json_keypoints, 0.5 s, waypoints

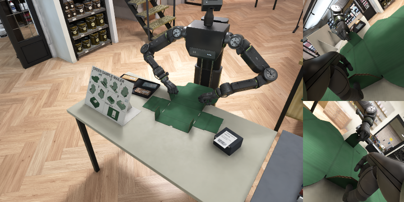R 359 -116 49, 9 19 -98, 20 96 21, 22, tips 14 14 91, 14 60 91, 5 37 62, -8 33 55, -18 33 50. L 365 121 50, 8 -19 -98, -16 97 -20, 18, tips 13 -17 91, 14 -59 91, 5 -36 62, -8 -33 55, -18 -33 50. Base. Camera 1547 428 1023, -67 -41 -62, -50 87 -5
{"right": {"points": [348.5, -138.6, 166.8, 354.9, -135.5, 45.2, 363.1, -95.8, 53.7], "thumb": [13.7, 14.3, 90.9], "index": [14.0, 60.4, 91.2], "middle": [5.2, 36.5, 61.6], "ring": [-8.3, 33.4, 55.0], "little": [-17.9, 32.7, 49.5]}, "left": {"points": [355.1, 143.9, 167.7, 362.1, 139.7, 46.5, 368.1, 102.7, 54.2], "thumb": [13.2, -16.8, 90.6], "index": [14.0, -59.2, 91.1], "middle": [5.5, -36.3, 61.8], "ring": [-8.2, -33.5, 55.5], "little": [-17.9, -32.7, 49.9]}, "base": [0.0, 0.0, 0.000]}

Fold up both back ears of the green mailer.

{"right": {"points": [349.8, -71.9, 141.0, 357.0, -72.4, 19.6, 374.2, -38.0, 26.8], "thumb": [14.2, 17.5, 90.8], "index": [13.9, 60.7, 91.3], "middle": [5.2, 36.6, 62.1], "ring": [-8.4, 33.4, 54.9], "little": [-17.6, 32.8, 49.6]}, "left": {"points": [354.2, 77.2, 142.4, 361.7, 76.2, 21.2, 376.5, 42.9, 28.1], "thumb": [14.5, -19.6, 90.3], "index": [13.8, -60.3, 91.4], "middle": [5.5, -36.4, 62.4], "ring": [-8.2, -33.6, 55.2], "little": [-17.8, -32.7, 50.4]}, "base": [0.1, 0.0, 0.000]}
